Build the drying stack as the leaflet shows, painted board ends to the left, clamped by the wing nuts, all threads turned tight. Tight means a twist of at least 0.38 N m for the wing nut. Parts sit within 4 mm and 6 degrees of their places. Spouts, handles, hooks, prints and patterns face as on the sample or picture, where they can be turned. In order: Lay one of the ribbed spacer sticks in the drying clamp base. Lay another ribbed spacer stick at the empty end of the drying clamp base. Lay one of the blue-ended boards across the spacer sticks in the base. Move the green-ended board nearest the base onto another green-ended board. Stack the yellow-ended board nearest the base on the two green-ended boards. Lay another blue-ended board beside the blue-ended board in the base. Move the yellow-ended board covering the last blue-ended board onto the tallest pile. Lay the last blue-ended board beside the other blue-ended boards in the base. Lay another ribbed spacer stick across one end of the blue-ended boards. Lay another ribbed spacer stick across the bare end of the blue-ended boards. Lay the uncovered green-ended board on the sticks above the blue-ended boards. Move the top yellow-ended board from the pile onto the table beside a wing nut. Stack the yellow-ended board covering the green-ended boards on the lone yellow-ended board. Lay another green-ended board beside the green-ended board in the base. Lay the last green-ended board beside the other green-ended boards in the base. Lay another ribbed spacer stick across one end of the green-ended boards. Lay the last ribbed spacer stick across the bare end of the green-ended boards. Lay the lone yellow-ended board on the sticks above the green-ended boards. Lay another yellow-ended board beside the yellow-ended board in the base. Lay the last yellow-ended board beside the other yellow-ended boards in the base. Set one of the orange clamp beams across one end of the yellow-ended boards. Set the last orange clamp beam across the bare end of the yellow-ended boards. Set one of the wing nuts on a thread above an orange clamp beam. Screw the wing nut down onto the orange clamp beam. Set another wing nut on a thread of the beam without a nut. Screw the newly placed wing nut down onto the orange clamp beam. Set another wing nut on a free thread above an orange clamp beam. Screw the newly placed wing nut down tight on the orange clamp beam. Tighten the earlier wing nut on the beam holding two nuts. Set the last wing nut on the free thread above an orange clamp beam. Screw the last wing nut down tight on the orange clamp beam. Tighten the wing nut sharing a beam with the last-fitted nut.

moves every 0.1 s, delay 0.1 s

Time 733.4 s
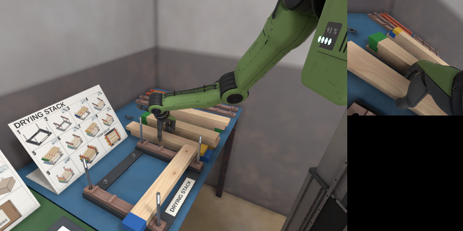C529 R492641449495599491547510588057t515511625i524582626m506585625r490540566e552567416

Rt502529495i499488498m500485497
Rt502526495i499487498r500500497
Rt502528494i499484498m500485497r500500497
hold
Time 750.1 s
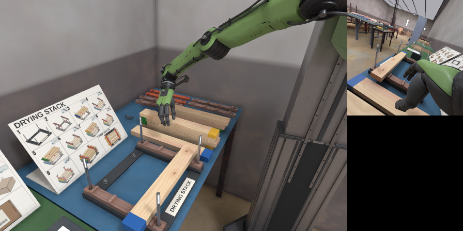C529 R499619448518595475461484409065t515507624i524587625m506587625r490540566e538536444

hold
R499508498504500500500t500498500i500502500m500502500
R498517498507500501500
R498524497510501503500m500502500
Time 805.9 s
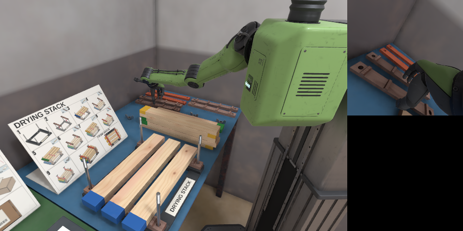C529 R478639542504600504541495591054t515512625i524581625m506581625r490540566e527578476

R499507499499500501500t500503500i500497500m500497500r500500501
R500506500
R500505500t500504500i500498500m500498500r500500501
R500505500t501513498i499494499m500494499r500500497
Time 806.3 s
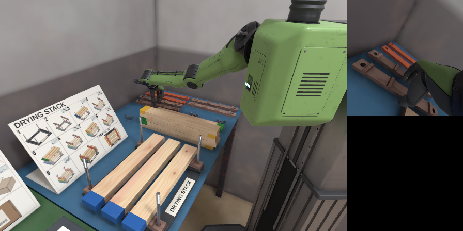C529 R477642541503600502541497591045t515517624i524577625m506577625r490540566e526578475

R500506500499500501500t499500500i500499500m500499500r500500499e498500499
R500507500t500496500i500501500
R500505500r500500502
R501506499500499500500r500500501
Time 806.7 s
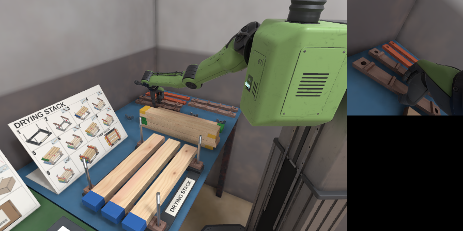C529 R477645542501600501541498591039t515520624i524575625m506575625r490540565e525578475

R500505500500499501500
R500506500
R500506500499500501500
R500505499
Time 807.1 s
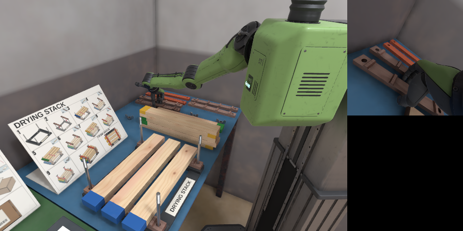C529 R477647542500600501540499592043t515517624i523576625m506575625r490540566e525579474

hold
hold
Rm500501500
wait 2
Rt500505500i500496500m500495500
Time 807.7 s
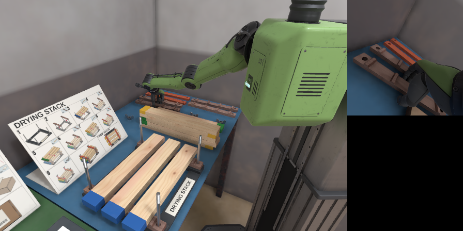C529 R477649541500600500540500592044t515517624i523576625m506576625r490540566e524579474

hold
R500500500i500496500
Rt500504500i500496500m500495500
Ri500496500m500495500
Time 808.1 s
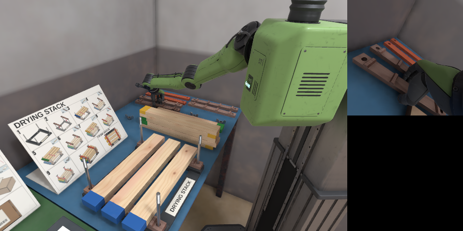C529 R477649541500600500540500592035t515522624i523572625m506571625r490540566e524579474

Rt500503500i500496500m500495500
Rt500503500i500496500m500498500
Rt500499500i500496500m500501500
Rt500503499i500499500m500498499
Rt500512498i499496499m500493498r500500498
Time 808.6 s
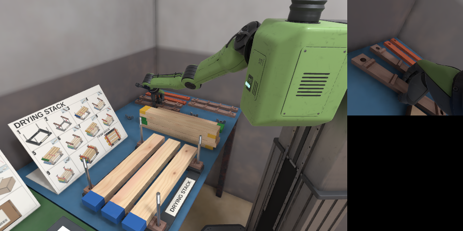C529 R477649541500600500540500592030t515523624i524567625m506568625r490540566e524578474

Rt501521495i499493498m500490497r500500497
Rt502521494i499491497m500490496r500500497
Rt502521494i499490497m500489496r500500497
Rr500500497
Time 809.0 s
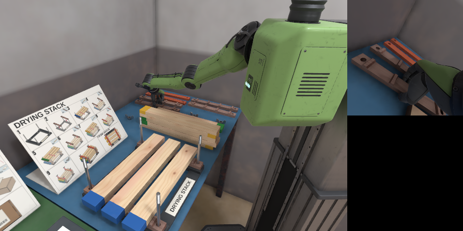C529 R477649541500600500540500592026t515526624i523567625m506567625r490540563e524579474

Rr500500497
Rr500500497
hold
R500499500t502521494r500501497
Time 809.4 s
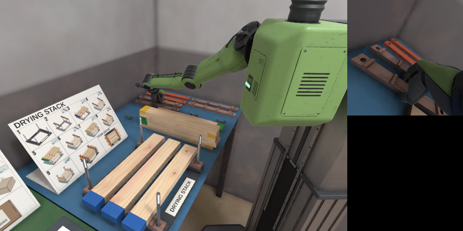C529 R477649541500600500540500592026t515526624i523567625m507567625r490540559e524578474

R500494500e500495500
R500487500e500488500
R501480500r500501499e500481500
R501475499e501478500
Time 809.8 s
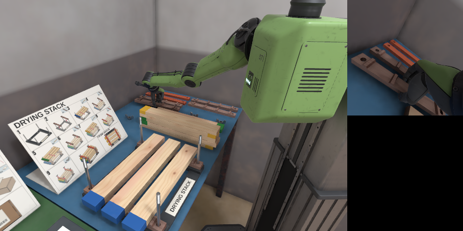C529 R477645542500600500540500592026t515526624i523567625m507567625r490541557e524576474

R501471499e501477501
R500473500r500501499e501477501
R500475500e500477500
R500476499e500478500
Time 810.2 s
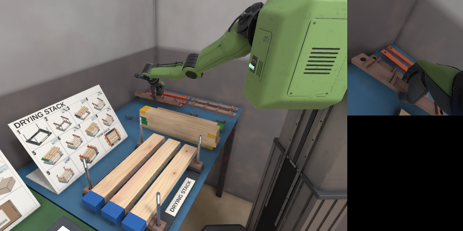C529 R477634542500600501540499592026t515526624i523567625m507567625r490542556e524566474

R501476499e500478500
R501476499e500478500
R501477499e500478500
R501478500e500478500
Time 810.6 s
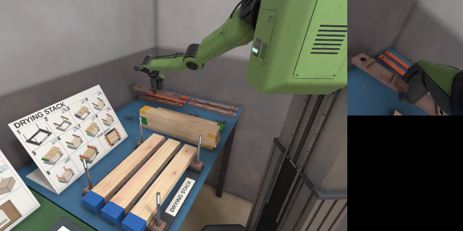C529 R477624541501600501540499592026t515526624i523567625m507567625r490543555e524556474

R501477500e500478500
R500476499e499477500
R500477499e500478500
R501480499e499478499
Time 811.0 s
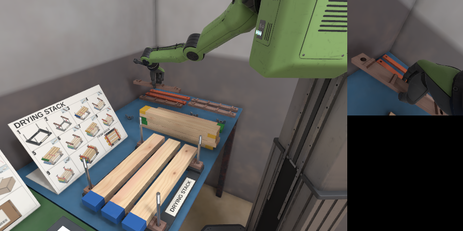C529 R477614542500600500540499592026t515526624i523567625m507567625r490543555e524546474

R501484499e499480499
R500491500
hold
hold
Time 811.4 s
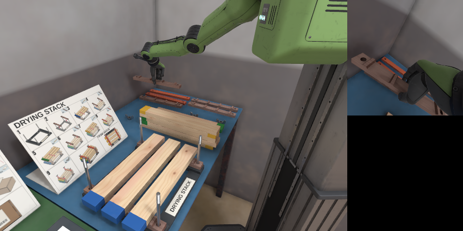C529 R477609541500600500540500592026t515526624i523567625m507567625r490543555e524538474

R499498500
hold
hold
R502497498500503500500
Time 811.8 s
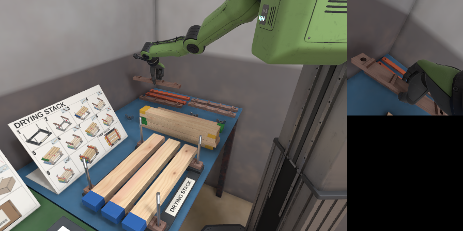C529 R477609541500600500540500592026t516526624i523567625m507567625r490543555e524538474

R503495496500506500500
R503495491500511500500
R504495486499516501500
R504495482499518500500
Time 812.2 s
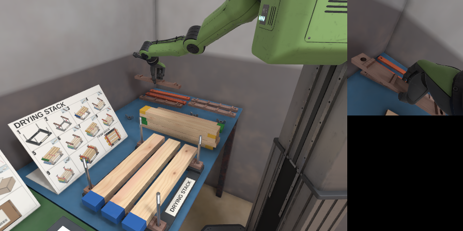C529 R478607539500600500551500586026t516526624i524567625m507567625r490543555e524539474

R504494481499518500500
R503494480499518499500
R503493479500518499500
R504492480500518498500
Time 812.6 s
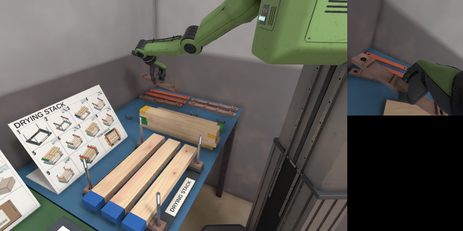C529 R480605531500600499572501569026t516526624i524567625m507567625r490543555e521539472

R504490481500518498500
R503489482501518498500
R503490483502517498500
R503492488501514498500
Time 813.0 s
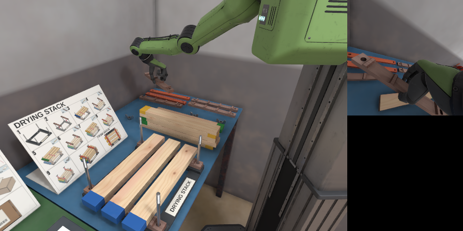C529 R481601523502600500588498547026t516526624i524567625m507567625r490543555e518538470

R503495493501510499500
R502498497501505499500
hold
hold
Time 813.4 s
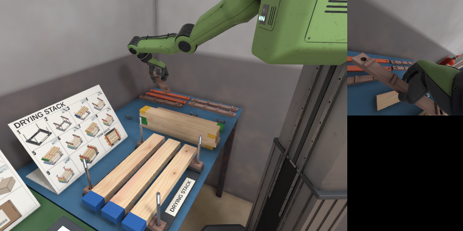C529 R482600520504600501593496536026t516526624i524567625m507567625r490543555e515537469

hold
B497500500
R500499500 B490500500
B479500499
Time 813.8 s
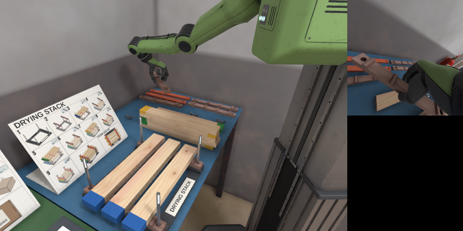C529 R482600520504600501593495536026t516526624i524567625m507567625r490543555e516537469

R503498500 B468500499
B458500498
B450500498
B443500497
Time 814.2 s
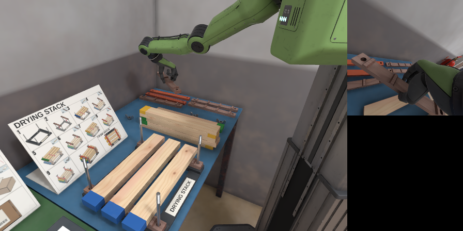C529 R498600521505600501593495536026t516526624i524567625m507567625r490543555e529537470

B437500497
B434500498
B433500498
B433500498
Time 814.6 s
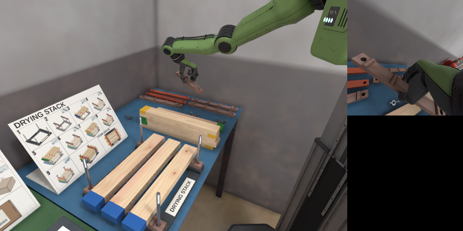C529 R522600522504600501593495535026t516526624i524567625m507567625r490543555e556537471

B435500498
B440500498
B446500498
B454500498
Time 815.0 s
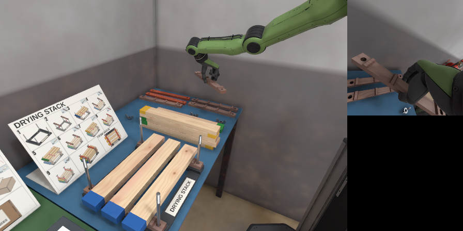C529 R554599524504600501594496535026t516526624i524567625m507567625r490543555e584537472

B463500499
Rt503521494m499488496 B473500499
B484500500
B494500501
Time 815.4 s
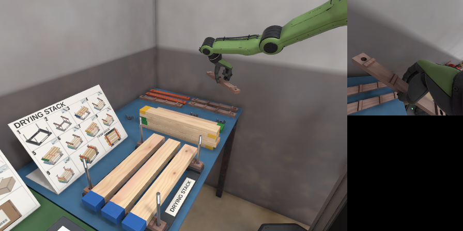C529 R569599525504600501594496535026t516526624i523567625m506567625r490543555e601537473

B500500509
B501500520
B501500534
R500499498500500500500 B500500545
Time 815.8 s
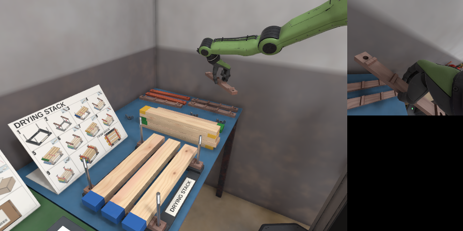C529 R566600522504600501593496537026t517525624i523567625m506566625r490543555e600537471

R500498498 B500500555
R499499498t500522493m499490496 B499500562
B500500569
B500500574
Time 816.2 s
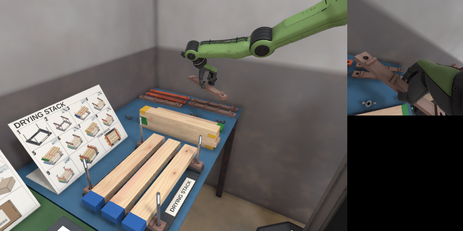C529 R542600501504600502585496553026t517525624i523567625m505566625r490543555e586537460

R500499499 B500500577
B500500578
B500500577
B500500573
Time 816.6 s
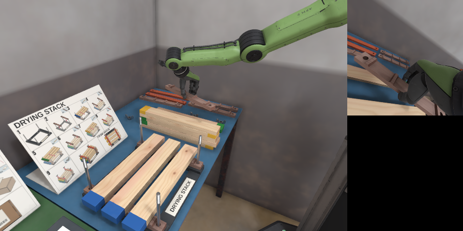C529 R516600469503600503570496571026t517526624i523567625m505566625r490543555e570537439

B500500568
Rt500521494 B501500561
B500500553
B500500542
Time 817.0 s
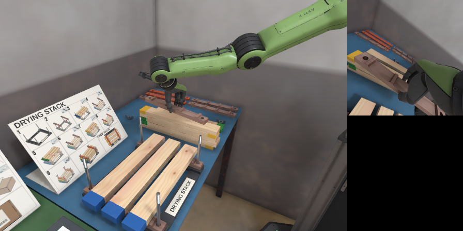C529 R501599437503600503555496583026t516525624i523567625m505566625r490543555e559537417

R501499501 B500500531
R501499502 B500500519
hold
R499500502
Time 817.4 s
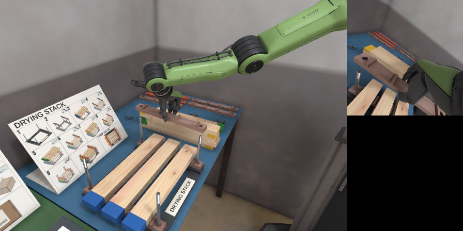C529 R497599423503600504548495588026t516525624i523567625m505566625r490543555e556537406

hold
R500499500t499521494i500491498
hold
hold
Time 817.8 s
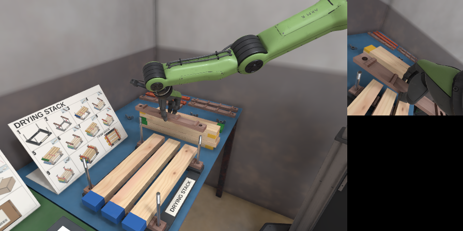C529 R497599424502600504548496588026t515525624i524567625m505566625r490543555e556537406

R500500499
R501504496499498500500
R501508493499495500500
R501511493499496500500
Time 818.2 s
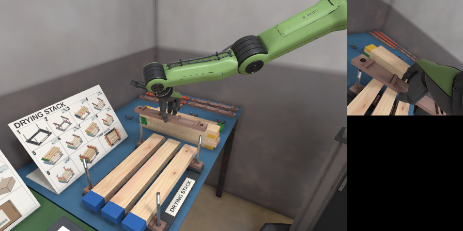C529 R497601423503600503546496589026t514525624i524567625m505566625r490543555e556537406

R501511496499498501500
R500507499
R500502500
Rt502521494m501489496
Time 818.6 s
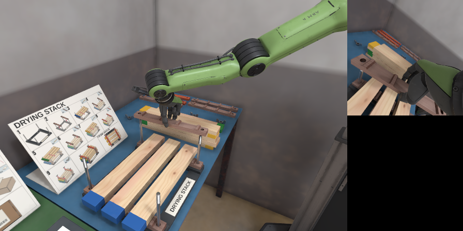C529 R497605421502600502543498590026t514525624i524566625m505566625r490543555e557539405

hold
hold
R500499500500503501500
R499499500500506501500
hold
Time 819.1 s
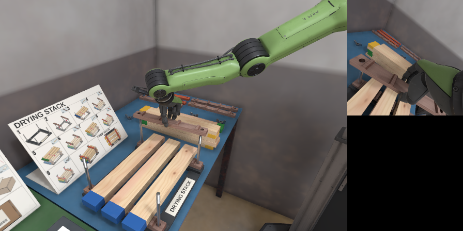C529 R497605421501600502545498589026t515525624i525566625m507567625r490543555e557538405

hold
R500499500500500500500
Rt503522494i498491498
hold
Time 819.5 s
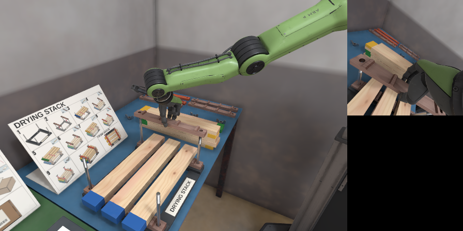C529 R497604421501600502548498588026t515525624i525566625m507567625r490543555e556537404

hold
R500500500500501500500
R501500500499502500500
hold
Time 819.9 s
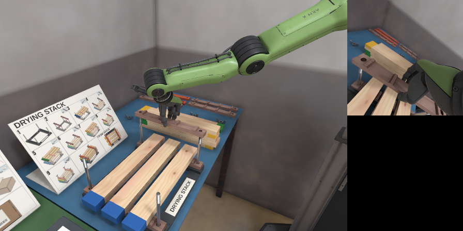C529 R497605422501600501549499587026t516526624i524567626m507567625r490543555e556537404

R500499500500500500500
hold
hold
hold
R501500499501498500500
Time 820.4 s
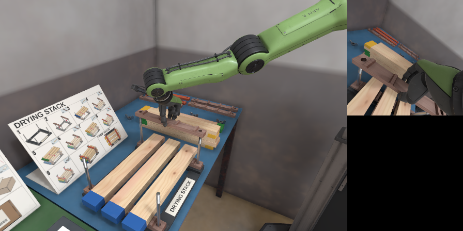C529 R497605422501600501549499587026t516526624i524567626m507567625r490543555e555536404

R501499499501496501500
R501499499501497501500
hold
hold
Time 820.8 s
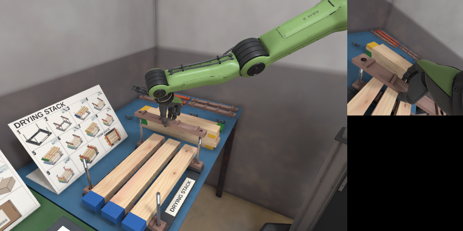C529 R497605421500600503546498589026t516526624i524567626m507567625r490543555e557538405

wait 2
R500501499
R500503499499499500500
R500505499
R501506500
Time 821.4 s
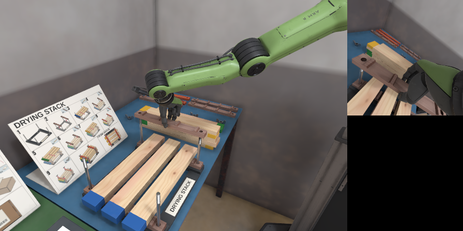C529 R497606421500600502546498589026t516526624i524567626m507567625r490543555e557538405

R501506500499500501500
R500506500
hold
hold
